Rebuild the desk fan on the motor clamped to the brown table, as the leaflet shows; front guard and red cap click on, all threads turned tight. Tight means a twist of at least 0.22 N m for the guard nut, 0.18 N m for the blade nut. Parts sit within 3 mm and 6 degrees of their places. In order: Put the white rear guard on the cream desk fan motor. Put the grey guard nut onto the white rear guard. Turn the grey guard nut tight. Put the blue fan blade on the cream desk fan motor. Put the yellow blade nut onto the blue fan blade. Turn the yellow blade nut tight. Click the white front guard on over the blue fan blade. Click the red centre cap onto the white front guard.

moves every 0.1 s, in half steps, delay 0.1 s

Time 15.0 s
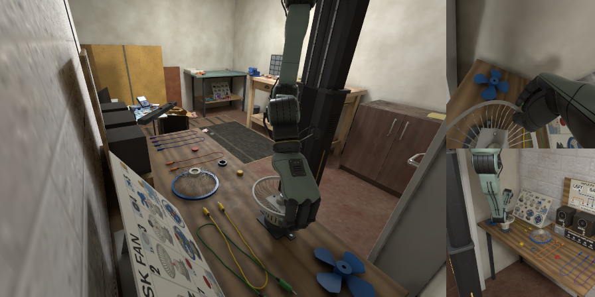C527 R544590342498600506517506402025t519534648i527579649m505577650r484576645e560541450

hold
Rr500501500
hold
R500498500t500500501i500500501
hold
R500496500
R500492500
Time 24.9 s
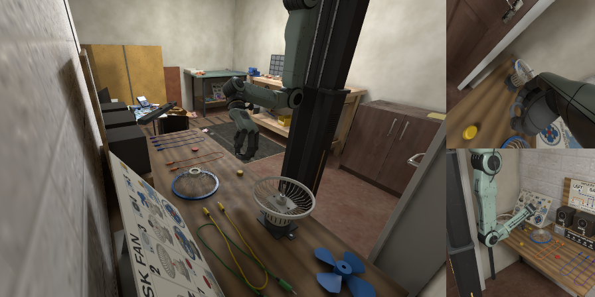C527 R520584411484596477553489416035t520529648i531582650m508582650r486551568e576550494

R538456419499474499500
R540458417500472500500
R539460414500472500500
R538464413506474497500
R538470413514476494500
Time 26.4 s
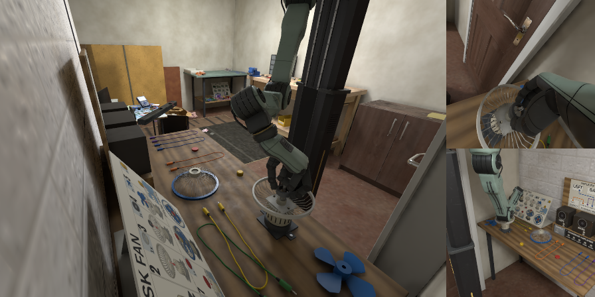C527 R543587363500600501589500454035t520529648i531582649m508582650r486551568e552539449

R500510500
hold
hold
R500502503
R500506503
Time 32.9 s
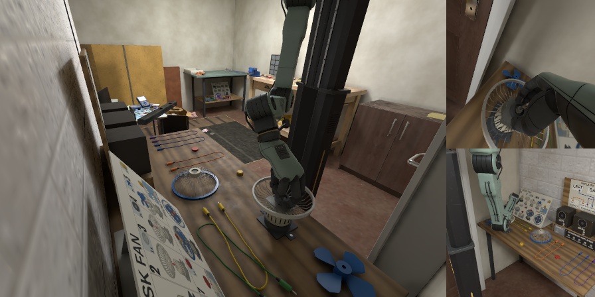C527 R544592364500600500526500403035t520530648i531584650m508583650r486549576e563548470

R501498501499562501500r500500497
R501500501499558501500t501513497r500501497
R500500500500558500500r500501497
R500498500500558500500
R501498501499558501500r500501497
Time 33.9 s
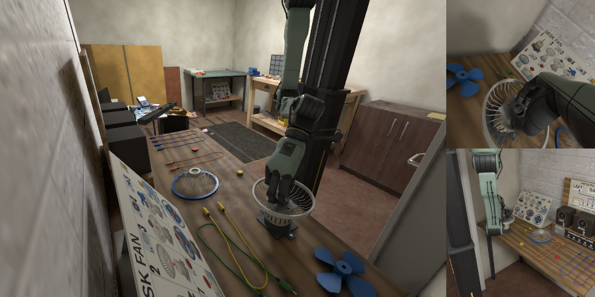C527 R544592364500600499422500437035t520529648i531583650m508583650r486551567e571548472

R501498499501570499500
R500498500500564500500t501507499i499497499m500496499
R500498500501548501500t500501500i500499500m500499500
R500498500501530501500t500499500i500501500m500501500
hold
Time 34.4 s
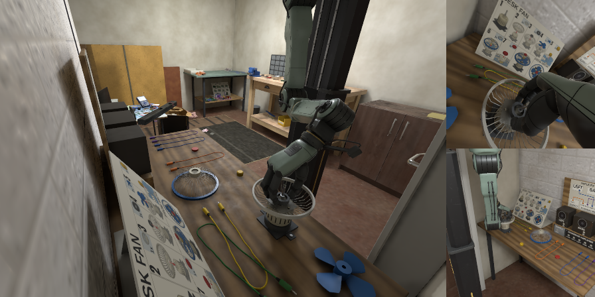C527 R544592364499600499402499481037t519528649i531584650m508583650r486552567e573545459

R500498500501502499500t501500500i500501500m500501500
Rt501500500i500501500m500501500
Rt501497500i500504500m500504500
Rm500503500
Ri500502500r500500501
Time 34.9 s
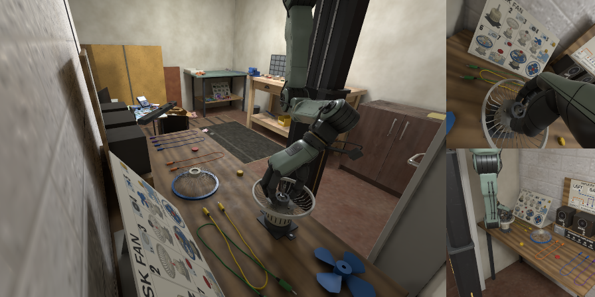C527 R544592364500600500401500484044t520525649i531588650m508587650r486552567e573545458

R500502500500492500500t500499500m500501500r500498506
R500502500500478500500r500497508
R500502503500460500500t499500500r500497508
R500502503500440500500r500499506
R499500501499430499500r500500504
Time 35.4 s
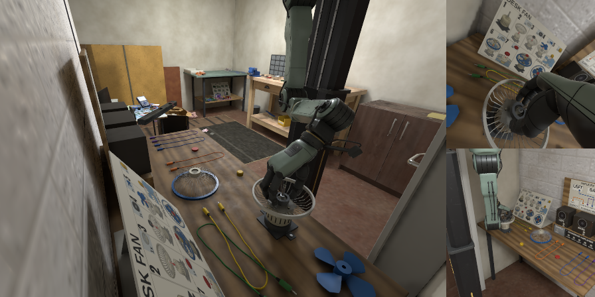C527 R544592364500600501410500455045t520524649i531588650m508588650r486548577e572547466

R499498501499432499500
R499500501497438500500r500500502
R500500500497440500500
R500500503500440500500
R499500501500442500500
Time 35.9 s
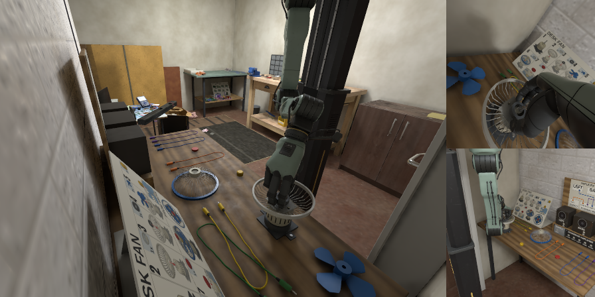C527 R544592364500600501452500412045t519524649i531588650m508588650r486548580e570549476

R499500501499442499500
R499500501499442499500
R500500500499442499500
R499500499501442499500
R497500500501440499500
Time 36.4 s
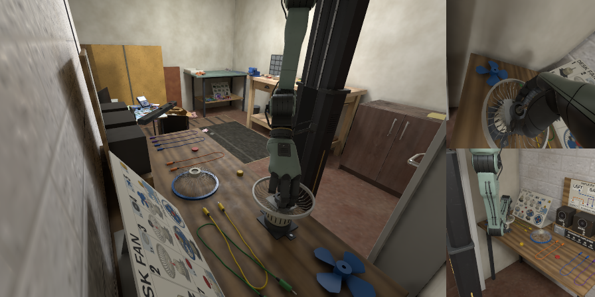C527 R544592364499600500507500400045t519524649i531588650m508588650r486548580e566549474

R497500500499438499500
R500500500500436500500
R500500500501432499500
R499500499501426499500
R499500499503422500500i500499500m500498499
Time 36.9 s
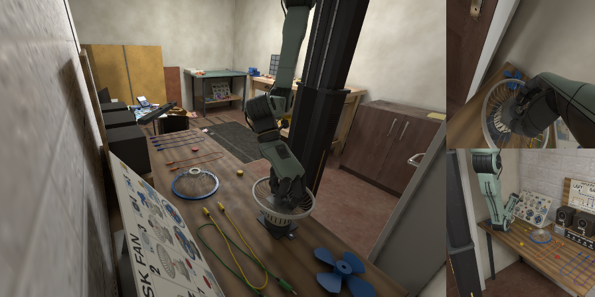C527 R544592364499600499565499424045t519524649i531588650m508588650r486548580e557545461

R500500500503434500500t500504500i500495500m500495499
R500498500501454499500t500505500i500495500m500494500
R500498503501486499500i500494500
R500500503501516499500t500499500i500499500m499500500
R500500503501544499500t501505499i499497499m500498499r500500499
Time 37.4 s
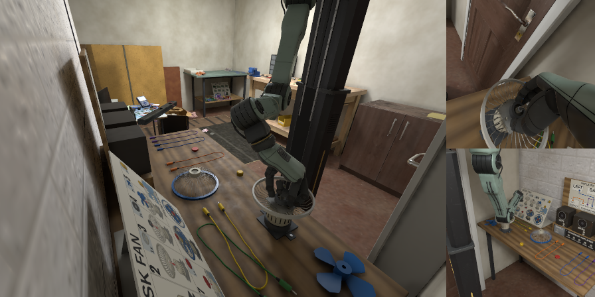C527 R544592364500600499586500449038t519527649i531584650m508584650r486548580e553541453

R500500503501568501500t502511498i499495499m500495498r500500496
R500500500501576501500t502515497i499493498m500492497
R500500500500574500500t501513497r500500496
R500498500497570500500t501513497i499492498m499491497r500500497
R500498500499566501500r500500497
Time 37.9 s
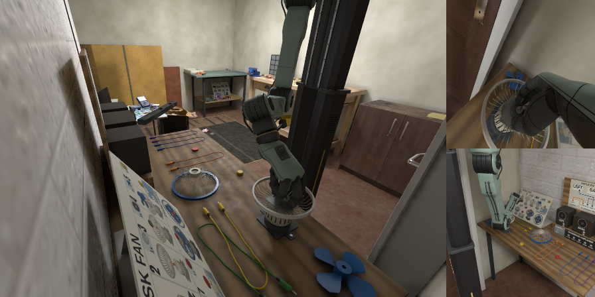C527 R544592364501600500533500406035t519529648i531583650m508584650r486548575e562547469

R500498500499562501500r500501497
R501498501499560501500m500492498r500501497
R500498500499558501500
R500498500499558501500r500501497
R501498501500558500500
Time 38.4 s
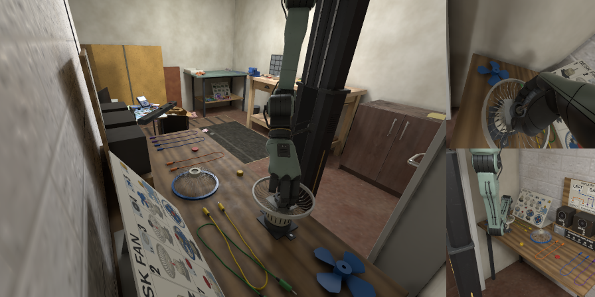C527 R544592364500600500476500403035t519529648i531582650m508583650r486550570e568549476

R500498500500558500500
R500498500500558500500r500501498
R501498501500558500500
R500498500500560500500
R500498500501564501500
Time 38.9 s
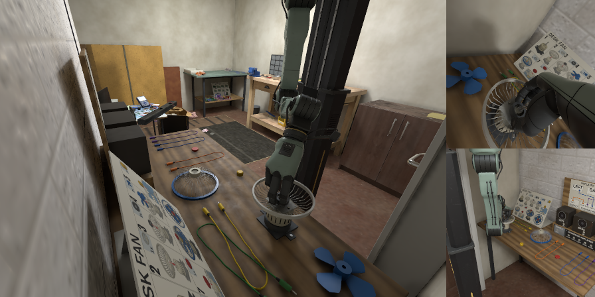C527 R544592364501600499427500431035t519529648i531582650m508583650r486551567e571549473

R500498500501568501500
R500498500500570500500t501512498i499494499m500493498r500501500
R500498500500558500500t500505499i499498499m500497499
R500498500501540501500t500500499i500501500m500501500r500499500
R500498500503510500500t501500500r500499500
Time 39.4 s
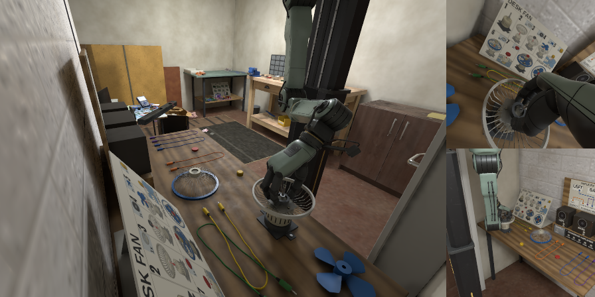C527 R544592364500600499402499481037t519528648i531583649m508584650r486552567e573545460

R501500501501482499500t501500500i500501500m500501500
R501500501500456500500t500499500i500501500m500501500
R500500503500438500500t500498500i500503500m500502500
R499500501500430500500t500497500i500503500m500503500
R499500501499432499500t500498500
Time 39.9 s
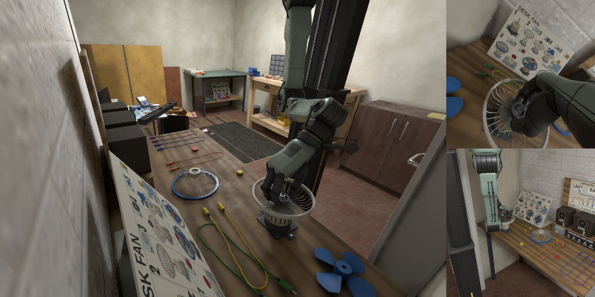C527 R544592364500600501419500442042t520525648i531586650m508587650r486551567e571548469

R500500500499436499500r500499503
R500500500497438500500r500499506
R499500501497440500500r500498509
R499500501499442499500i499501500r500499507
R500500500499444499500r500499506
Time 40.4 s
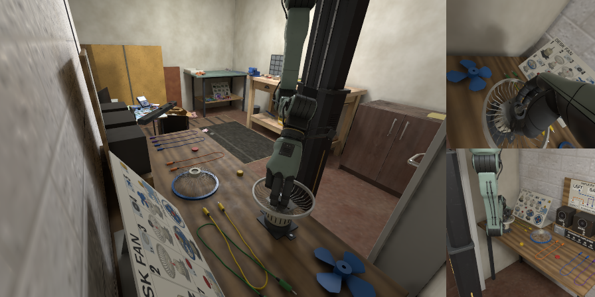C527 R544592364500600500465500406045t519524648i531588650m508588650r486549576e569549476

R500500500499444499500
R499500501500442500500
R497500500500440500500
R499500499501440499500
R499500499501438499500
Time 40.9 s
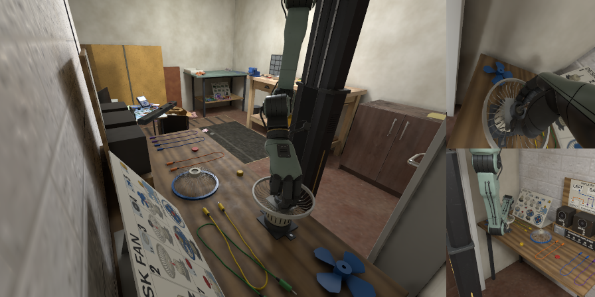C527 R544592364499600500521500402045t519524648i530588650m508588650r486548579e564548471

R499500499500434497500
R500500500500430497500
R499498501501426499500
R497498500503424500500t500501500i500499500m500498499
R499498499501438499500t500504500i500496500m500495499
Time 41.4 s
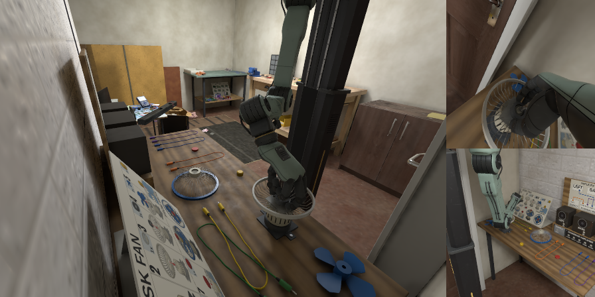C527 R543592364500600499573500432045t519524648i530588650m508588650r486548579e555542456

R501500499501460499500m500495500
R500500500501480501500t500504500i500496500m500496500
Rt500503500i500501500m500500501
Ri500498500m500499500
R499500501501500499500t500508498i500495499m500496498r500500497
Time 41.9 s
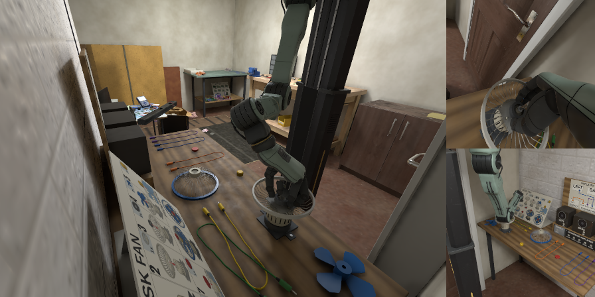C527 R543592364499600500589500454038t520528648i531586650m508584650r486548579e552540450

R500500500t501510498i499493499m500494498r500500496
hold
R501498501500502500500t501511498i499493499m500493498r500500497
R501498501500512500500r500500497
R501500501500526500500t501512498r500500497
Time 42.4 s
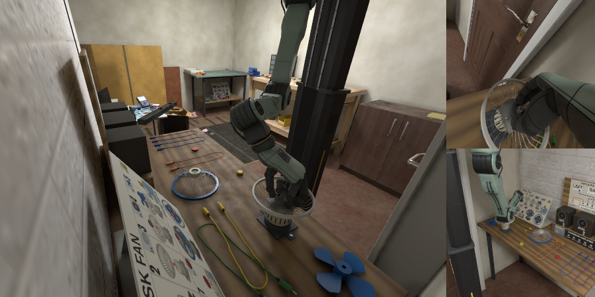C527 R543592364500600500588500452035t519529648i530584650m508583649r486548575e552540451

R499500501500550500500t502513497i499493498r500501497
R500500503499570501500r500501497
R501500501499576501500m500493498r500501497
R501498501500572500500r500501497
R501498501500570500500
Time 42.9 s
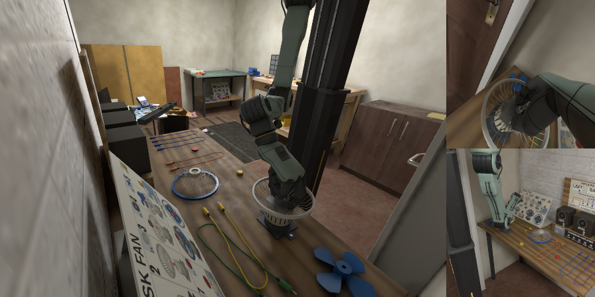C527 R544592364500600501549500413035t519529648i530584650m508583649r486550570e561547466

R501500501499566501500
R501498501499562501500r500502499
R501498501499560501500
R501498501499558501500
R501498501499558501500
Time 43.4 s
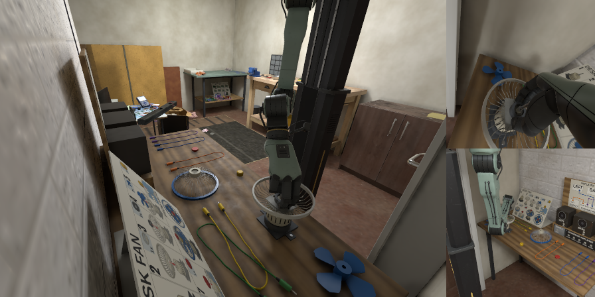C527 R544593364501600500484500401035t519530648i531584650m508583650r486552567e568549476

R501498501499558501500
R503498500500558500500
R501498499501558501500
R501498499501560501500
R501498499500560500500
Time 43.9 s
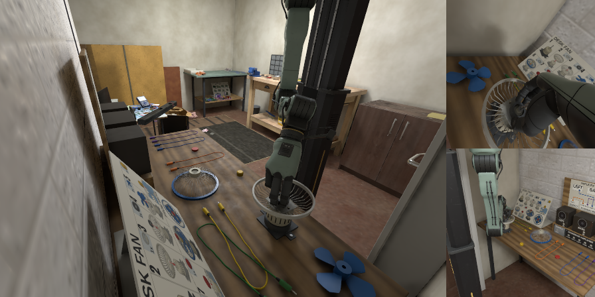C527 R544593364501600500434500425035t519530648i531584650m508583650r486552567e570549474

R501498499500564500500
R501498499501570501500
R501498499501570501500t502510498i499495499m500495498
R501498499501554501500t500503500i500498500m500498500
R501496499501534501500t500499500i500501500m500501500
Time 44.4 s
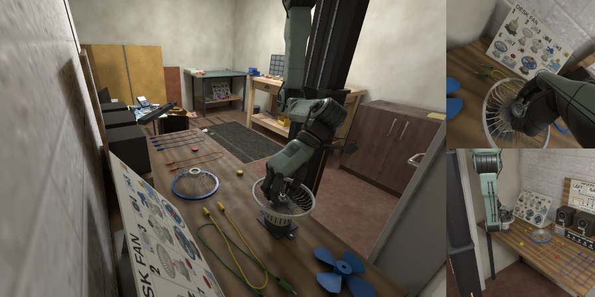C527 R544593364500600499403500475036t519529648i531584650m508583650r486552567e572546462

R500498500503506500500
R500500500503478500500t501500500i500501500m500501500
R500502500500452500500t500499500i500501500
R499500501500436500500t500498500i500503500m500503500
R500500503500432500500t500497500i500502500
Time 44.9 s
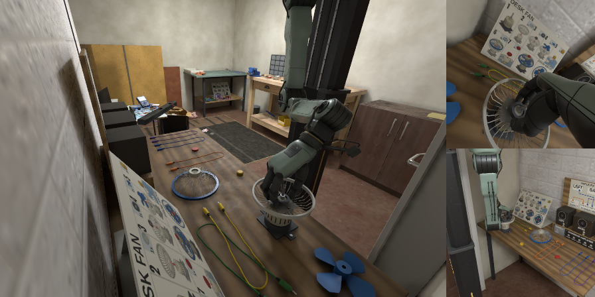C527 R544593364500600500413500451041t519527648i531587650m508586650r486552567e572548467

R499500501499434499500t500498500i500501500
R499500501499436499500m500501500r500498503
R500500500497438500500m500501500r500497507
R500500500497440500500r500497508
R499500501500442500500r500499507
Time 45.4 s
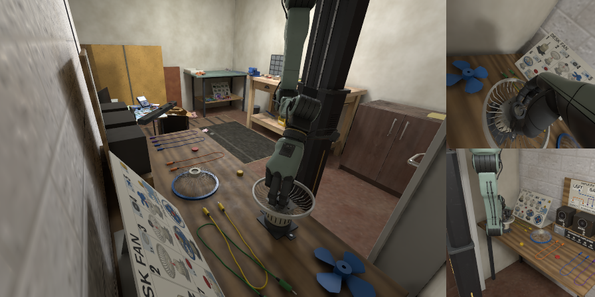C527 R544593364500600500457500410044t519525648i531588650m508588650r486549574e569549476

R499500501500444500500t500499500r500500505
R497500500499444499500
R497500500499442499500r500500502
R499500501501440499500
R500500500501440499500
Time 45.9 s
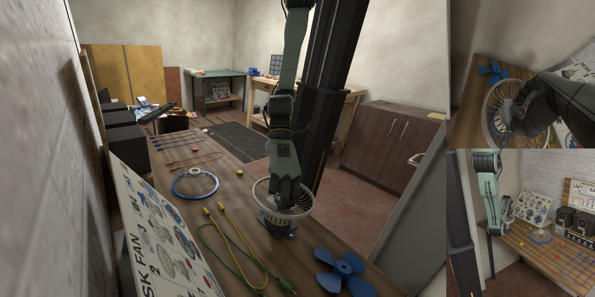C527 R544593364500600500505500400045t519524648i531588650m508588650r486549579e566549473

R499500499501436499500
R499500499500434500500
R499500499500430500500
R499500499501424499500
R497498500501426499500t500502500i500498500m500498500
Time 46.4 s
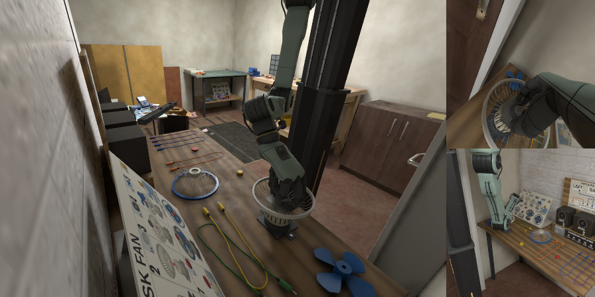C527 R544593364499600499564500424045t519524648i531588650m508588650r486549579e556544459

R500500500501442499500t500505500i500496500m500495500
R500500500503466500500i500496500
R501500501503498500500t500504500i500496500m500495500
R500500503501526499500t500501500i500499500m500499500
R500500503500554500500t501507499i500497499m500498499r500500498
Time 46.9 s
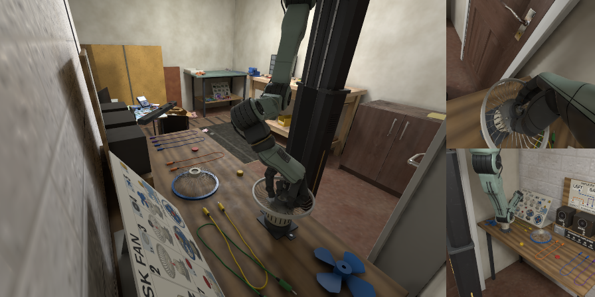C527 R544593364500600500583499444038t519527649i531584650m508584650r486549579e553541454

R500500503501574501500t502513498i499495499m500494498r500500496
R501500501500576500500t502513497i499494499m500493498
R501500501500572500500t502513497i499492499m500491498r500500497
R501500501499570501500t502514497r500500497
R501500501499566501500t502513497r500500497
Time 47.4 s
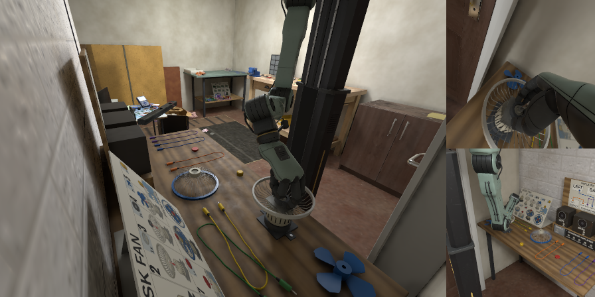C527 R544593364501600501535501406034t519530648i531583650m508583650r486549575e563548470

R500500500499562501500t503514497r500501497
R500500500499560501500r500501497
R500500500500560500500
R500500500501558501500m500492497r500501497
R501498501500558503500
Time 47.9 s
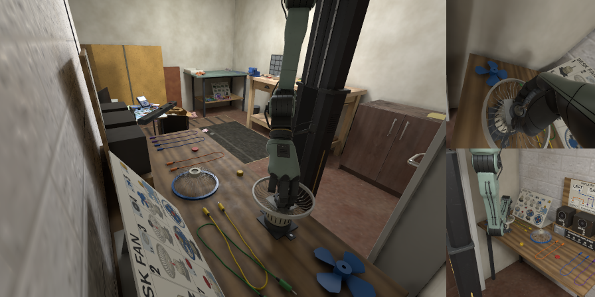C527 R544593364501600500472500404034t519529648i531582650m508583650r486550570e569549476

R501498501499558501500
R501498501500558500500r500501499
R500498500501560501500
R501500499501562501500
R501498499500566500500
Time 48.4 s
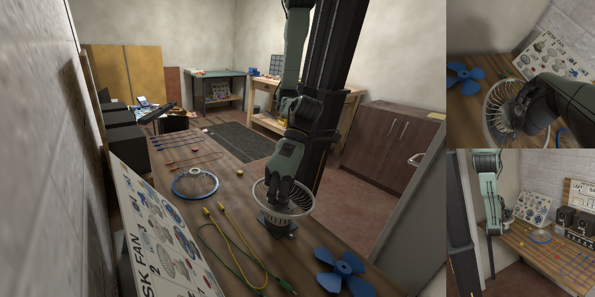C527 R544593364500600499424500435034t520529648i531583650m508583650r486551568e571549472

R501498499501570499500
R501498499503566500500t501509498i499495499m500495498
R501498499501550501500t500502500i500499500m500499500
R501498499501532501500t500499500i500501500m500501500
R500498500501516499500
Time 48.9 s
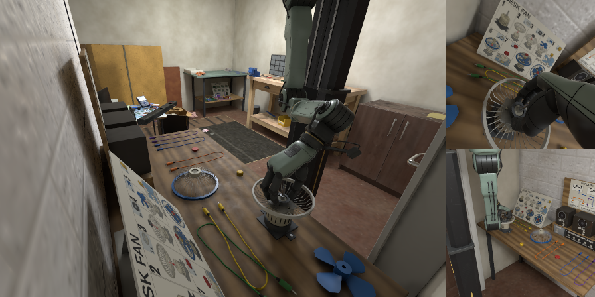C527 R544593364499600499402499480036t519528649i531583650m508583650r486551568e573545459

Rt501500500i500501500m500501500
Rt501499500i500501500
Rt501497500i500504500m500504500
Rt501496500i500505500
Rt500497500r500499502
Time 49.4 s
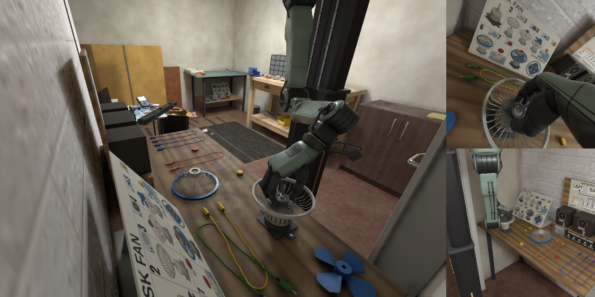C527 R544593364500600500401500484044t520525649i532588650m508588650r486551568e573545459

R500500500500494500500t500499500i499501500r500498506
R500500500500482500500r500497508
R500500500500464500500r500498508
R500500503500444500500
R499500504500432500500r500500503
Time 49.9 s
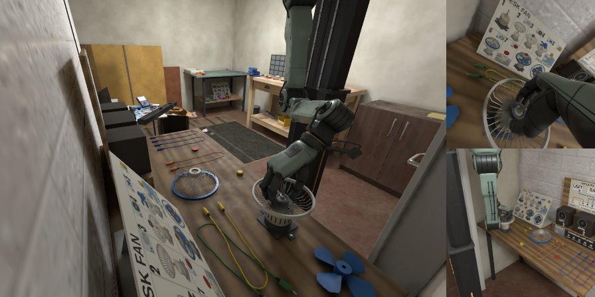C527 R544593363500600500407500464046t520524649i531589650m508588650r486548577e572547465

R499500501497432500500r500500502
R499500501497436500500
R499500501500438500500
R500500500500440500500
R499498499499442499500
